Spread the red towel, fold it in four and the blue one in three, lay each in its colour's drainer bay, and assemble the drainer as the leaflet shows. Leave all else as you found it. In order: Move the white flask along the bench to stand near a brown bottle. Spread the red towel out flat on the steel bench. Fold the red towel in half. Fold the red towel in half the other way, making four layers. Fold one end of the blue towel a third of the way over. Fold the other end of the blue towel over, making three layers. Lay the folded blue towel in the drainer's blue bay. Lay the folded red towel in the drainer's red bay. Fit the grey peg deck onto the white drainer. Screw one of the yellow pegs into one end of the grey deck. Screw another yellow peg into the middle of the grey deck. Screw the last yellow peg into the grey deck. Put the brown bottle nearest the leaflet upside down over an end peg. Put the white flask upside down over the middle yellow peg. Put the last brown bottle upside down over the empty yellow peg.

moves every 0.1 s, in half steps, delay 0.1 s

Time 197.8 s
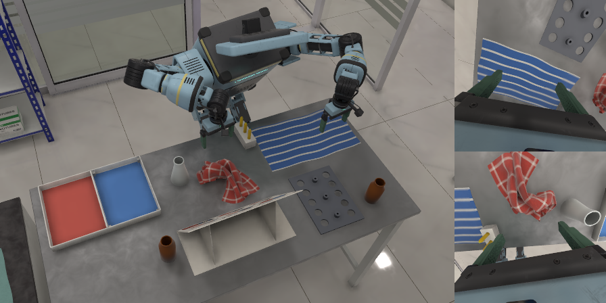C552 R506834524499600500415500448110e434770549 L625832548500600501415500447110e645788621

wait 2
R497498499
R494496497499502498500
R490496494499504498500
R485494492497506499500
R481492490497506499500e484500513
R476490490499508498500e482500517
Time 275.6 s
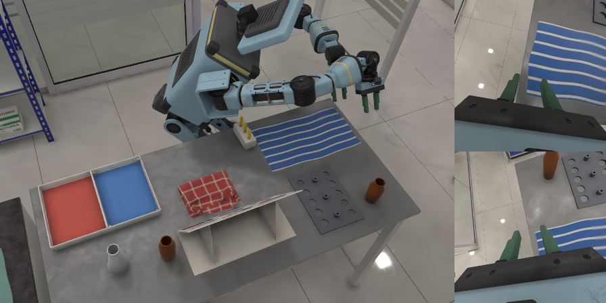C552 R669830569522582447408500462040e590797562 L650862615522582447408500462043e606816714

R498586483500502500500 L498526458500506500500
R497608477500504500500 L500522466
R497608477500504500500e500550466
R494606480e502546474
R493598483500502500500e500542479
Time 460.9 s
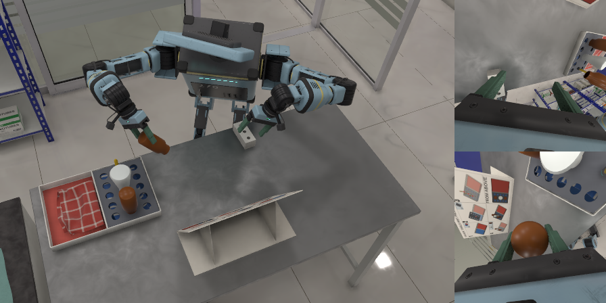C552 R440822509543585468425553539059e380807587 L541829532458590492412457479095e631801568

R438502494489488535500 L538516525490520469500e502482508
R438500494489488535500 L540514524490520469500
R438500494490488532500 L542512523488520468500
R437502493490488532500 L540514524488520468500
R435500494491486534500 L540512524490520469500
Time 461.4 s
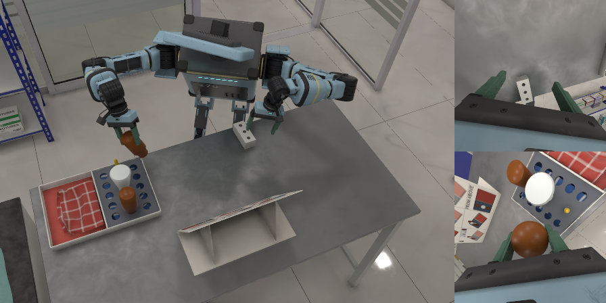C552 R423822507519591464408529525059e379805589 L552832538483598487401483500095e631798570

R436498495489486535500 L540512524490520469500
R438498494489488535500 L530508518491514475500
R437498493489488535500e491494516 L514504509495506487500
R452498494493490526500e492492515
R476500497498496513500
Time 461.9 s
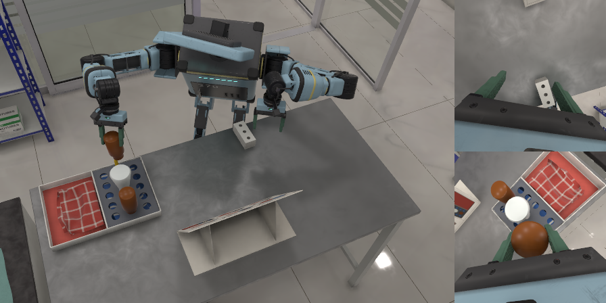C552 R407822506497590457401503513059e378804592 L558834542499598482401500511095e631797571

L500500500
hold
hold
R503524501
R504550500
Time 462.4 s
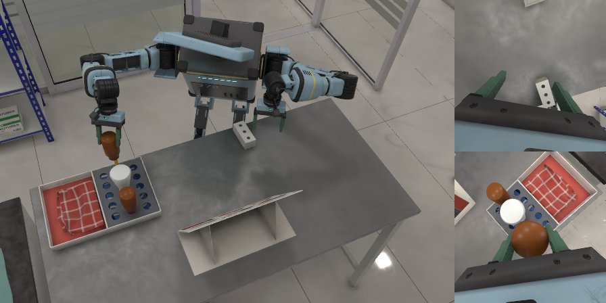C552 R406822505494590457401500512059e377803593 L558834542499598483401500511095e631797571

R502570499
R499574498
R500578500
R500574500e489524513
R500558500
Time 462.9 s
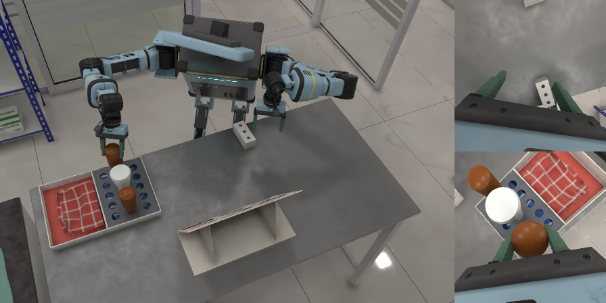C552 R406841505495590457401500512059e374811595 L558834542498598483401500511095e631797571

R500538500
R500532500
R500528500
R500518500
hold
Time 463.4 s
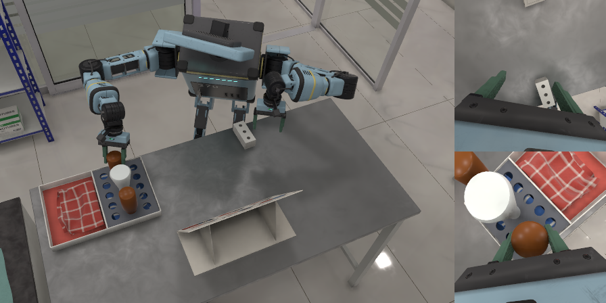C552 R406851505495590457401500512059e373814596 L558834542498598483401500511095e631796571

hold
hold
hold
R498504501500500500523
hold
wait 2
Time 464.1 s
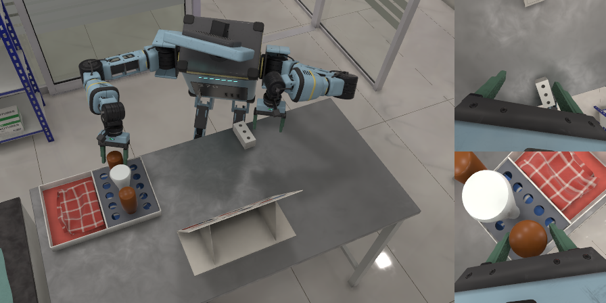C552 R406851505495590457401500512081e373815596 L558834542498598483401500511095e631796571

hold
R502498499
R500492500
R501460506
R502428512
R505412527
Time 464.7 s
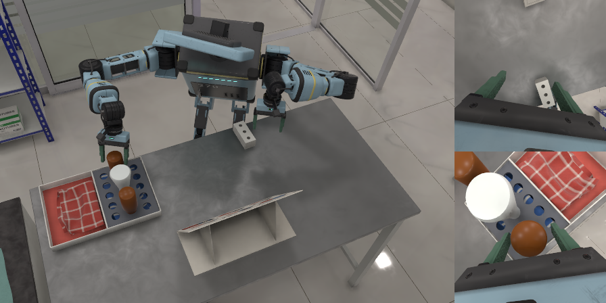C552 R406848506495590456401500512082e373814596 L558834542498598483401500511095e631796571

R505412540e497468515
R506418558e492466527
R507428569
R505456547
R502486517
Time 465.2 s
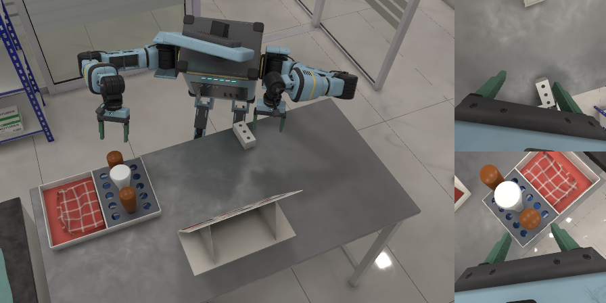C552 R408826518494590456401500512082e372806602 L558834542498598483401500511095e631797571

hold
hold
R500500500
hold
hold
